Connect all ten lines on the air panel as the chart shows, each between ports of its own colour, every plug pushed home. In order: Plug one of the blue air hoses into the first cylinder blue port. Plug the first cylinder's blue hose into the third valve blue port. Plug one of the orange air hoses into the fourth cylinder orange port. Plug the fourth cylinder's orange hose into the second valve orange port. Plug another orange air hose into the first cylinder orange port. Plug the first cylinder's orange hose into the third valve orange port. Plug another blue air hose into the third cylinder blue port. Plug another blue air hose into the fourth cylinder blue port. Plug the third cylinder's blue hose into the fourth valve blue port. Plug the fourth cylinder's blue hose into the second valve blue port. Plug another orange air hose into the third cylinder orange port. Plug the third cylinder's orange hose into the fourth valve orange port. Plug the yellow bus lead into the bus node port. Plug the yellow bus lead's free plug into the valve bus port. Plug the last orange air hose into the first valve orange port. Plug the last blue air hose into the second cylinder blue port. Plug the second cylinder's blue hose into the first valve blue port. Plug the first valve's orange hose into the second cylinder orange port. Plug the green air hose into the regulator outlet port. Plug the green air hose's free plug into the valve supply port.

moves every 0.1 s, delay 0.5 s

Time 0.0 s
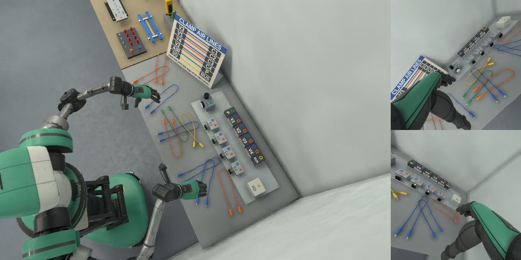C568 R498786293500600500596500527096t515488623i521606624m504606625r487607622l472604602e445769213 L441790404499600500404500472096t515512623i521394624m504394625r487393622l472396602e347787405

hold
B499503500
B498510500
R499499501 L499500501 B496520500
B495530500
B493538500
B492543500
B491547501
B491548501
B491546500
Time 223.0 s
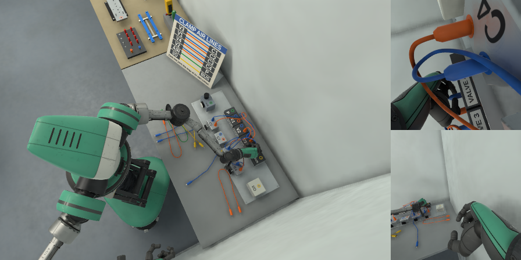C568 R473777237526571566597480483013t517527607i517567608m506543574r490541566l478539560e354761205 L588838366544539581411508545000t514464605i519444608m506455562r490457556l478459551e483800391

hold
L499501500t504486492i503514491
Lt501496498i501504498
Lt500501500i500499500
Lt500502500
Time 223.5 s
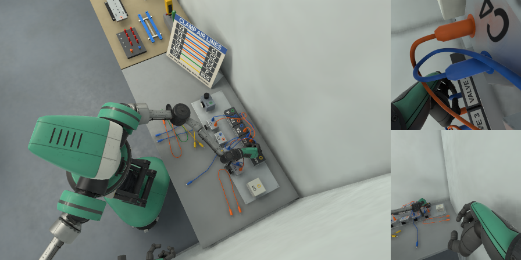C568 R473777237526571566597481483013t517527607i517567608m506543574r490541566l478539560e354761206 L588838366544540581411507545000t514465606i519444608m506455562r490457556l478459551e483800391

Lt500502500i500499500
Lt500503500i500498500
Lt501507500i499492499m500501503r500501502l500500501
Lt502507502i499490499m500501506r500502506l501502505
Lt503503500i499494499r500501504l501501504
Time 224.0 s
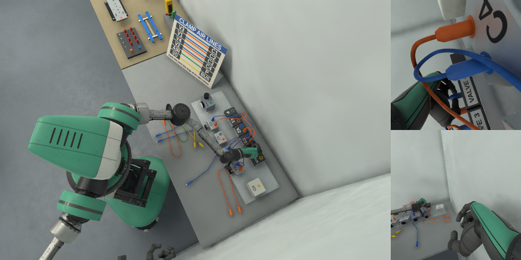C568 R473777237526571566597481483013t517527607i517567608m506543574r490541566l478539560e354761206 L588838366544539581411507545002t514466606i518442609m506455562r490457556l478459551e483800392

Lt502500500m500500506r500503504l501502504
L500499500i500501500m500500505r500501505l501501504
L500497499m500501505l500501504
L499493498r500499503l500500503
L497487495
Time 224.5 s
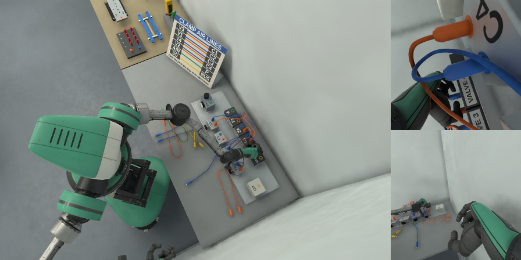C568 R474777237526571566597481483013t517527607i517567608m506543574r490541566l478539560e354761205 L588838366544539581411507545014t515474607i518433608m506456567r490459559l478460554e483800391

L494481491r500500501
L490475485
L485471480498501502500
L478466476494503504500
L470463476489505507500
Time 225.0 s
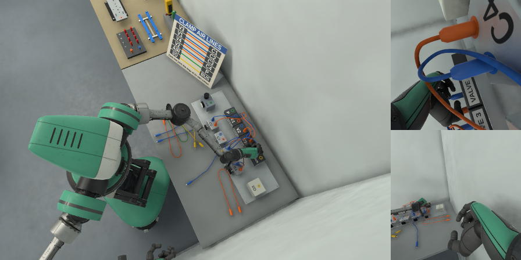C568 R474777237526571566597481483013t517527607i517567608m506543574r490541566l478539560e354761205 L588836365544539581411507545013t517473606i517433608m506457574r490460565l478461559e483799392

L461463477484507511500e497487523
L453469479480508514500e495489527
L446479479478509516500e491496527
L443493478477509518500e489502525
L445507479477510519500
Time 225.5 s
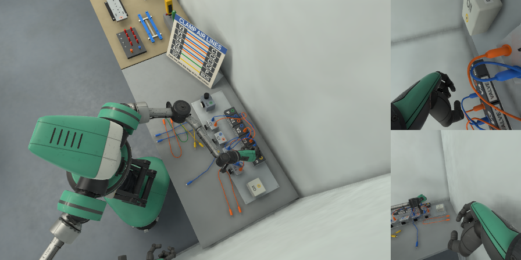C568 R474777237526571566597481483013t517527607i517567608m506543574r490541566l478539560e354761205 L580822355545546577412507547012t517473606i517433608m506457574r490460566l478461560e483796394

L447520480478510520500
L450530481478510521500
L452535481479510522500
L451532481480510523500
R500500500 L449524479480510523500
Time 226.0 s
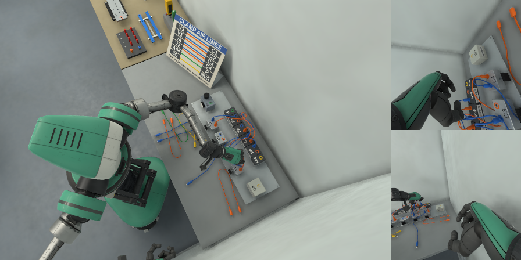C568 R474777237526571566597481483013t517527607i517567608m506543574r490541566l478539560e354761205 L554813342539580546419505559012t517473606i517433608m506457574r490460566l478461560e480793407

L446516478481510524500
L446514477482510524500
L449519478482509524500e487510507
L455527480484509524500
L465535485487508520500
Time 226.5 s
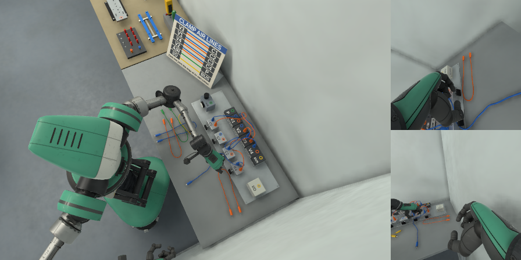C568 R474777237526571566597481483013t517527607i517567608m506543574r490541566l478539560e354761206 L527829330510599507431502572012t517473606i517433608m506457574r490460566l478461560e470799418

L476539489490506515500
L486536494494503510500
L493529497497501505500
L497519499
L499511500
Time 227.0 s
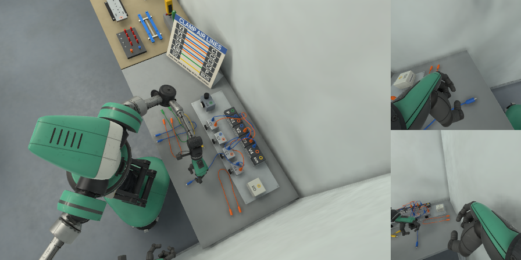C568 R473777237526571566597481483013t517527607i517567608m506543574r490541566l478539560e354761205 L500839318469593479444500583012t517473606i517433608m506457574r490460566l478461560e463805422

L500504500500500500500
hold
hold
L501500500
L502500499
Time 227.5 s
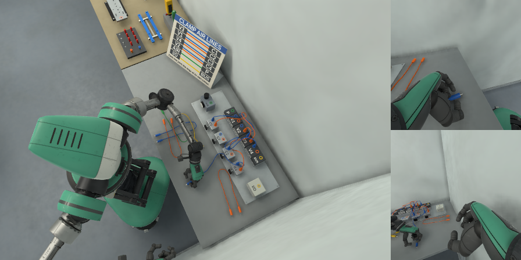C568 R474777237526571566597481483013t517527607i517567608m506543574r490541566l478539560e354761205 L494854315458587474447500585012t517473606i517433608m506457574r490460566l478461560e459812421

L503501498
L503501498
L503501498
L504501498
L504502498
L502503499
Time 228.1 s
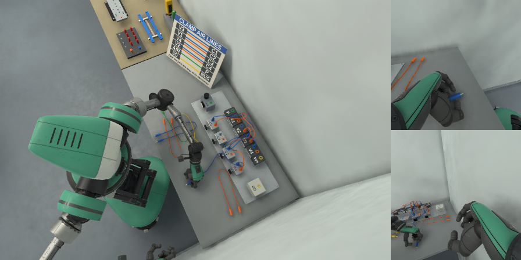C568 R474777237526571566597481483013t517527607i517567608m506543574r490541566l478539560e354761206 L495855315457587474447500585012t517473606i517433608m506457574r490460566l478461560e459813420

L500504499499500500500
L500505500
L500505500
L500506500
L500506500
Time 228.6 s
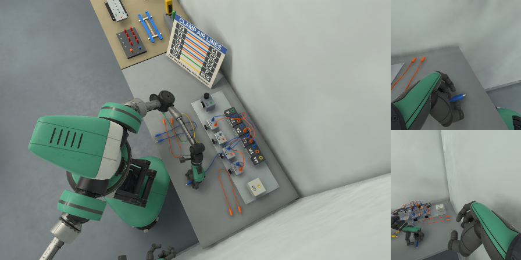C568 R474777237526571566597481483013t517527607i517567608m506543574r490541566l478539560e354761206 L497856314457587474448500585012t517473606i517433608m506457574r490460566l478461560e460813418

L500506500
L500505500
L500500500
L499499500
hold
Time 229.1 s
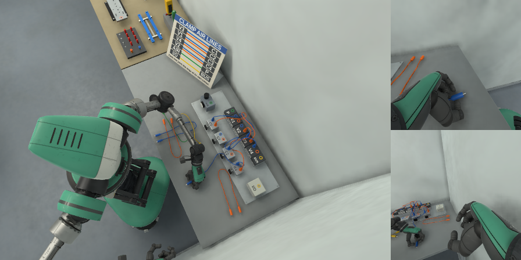C568 R474777237526571566597481483013t517527607i517567608m506543574r490541566l478539560e354761206 L497859314457586474448500585012t517473606i517433608m506457574r490460566l478461560e459815418

hold
hold
hold
hold
Lt501499500i500501500
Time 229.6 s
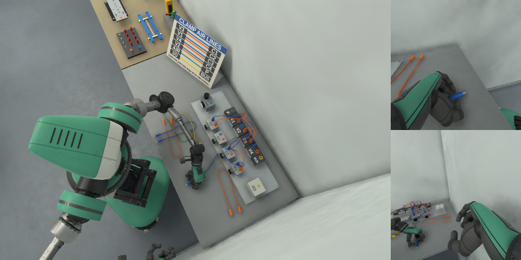C568 R474777237526571566597481483013t517527607i517567608m506543574r490541566l478539560e354761206 L497860314457586474448500585012t517473606i517433608m506457574r490460566l478461560e459815418

Lt500495500i500505500
hold
Lt500496500i501505500
Li500505500
Li500505500
Lt500498500i500505500
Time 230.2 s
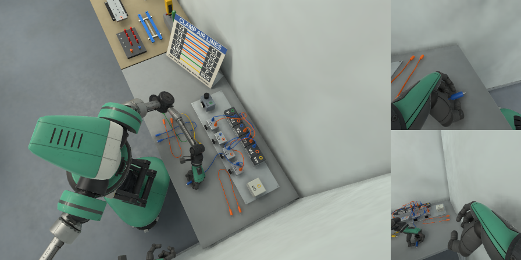C568 R474777237526571566597481483013t517527607i517567608m506543574r490541566l478539560e354761205 L497860314457586474448500585012t517472606i517434608m506457574r490460566l478461560e459815418

Li500500499
L500500500t501494497i502507496m500500499r500500499l500500499
L500501500t502486492i503514491m500500497r500500497l501500498
L500501500t503479487i504520487l501499497
L500501500i504520487m500500497r500500497
